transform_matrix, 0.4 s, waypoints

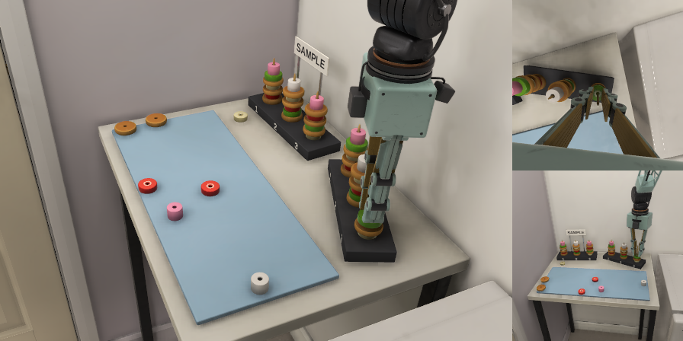R 252 -840 89, 0 1 -100, -91 43 0, 22. Camera -300 -356 659, 73 -36 -58, -42 -91 2
matrix: -0.425 -0.905 -0.001 0.252 -0.905 0.425 0.006 -0.840 -0.005 0.003 -1.000 0.089; gripper: 0.022

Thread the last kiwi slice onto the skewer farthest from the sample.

matrix: -0.425 -0.905 0.001 0.254 -0.905 0.425 -0.002 -0.835 0.002 -0.002 -1.000 0.086
